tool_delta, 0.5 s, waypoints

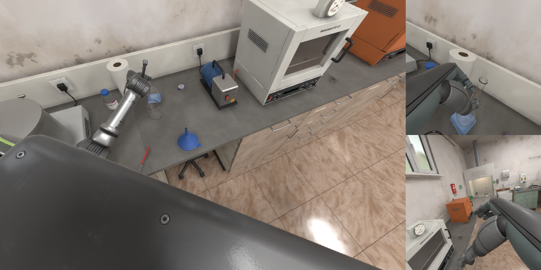R 601 149 298, -5 61 79, 92 -29 28, 114, tips 18 -13 147, 25 124 148, 5 125 149, -15 125 145, -33 123 122. L -308 588 741, 27 63 73, 93 2 -36, 6, tips 19 -40 148, 19 -74 149, 8 -53 75, -12 -51 66, -26 -50 60. Camera 752, 0 85 53, 100 0 0

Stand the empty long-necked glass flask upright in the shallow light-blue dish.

R500500500500500500500 L479501517502501503494t502491498i502509497m500500501r500501500l501500500
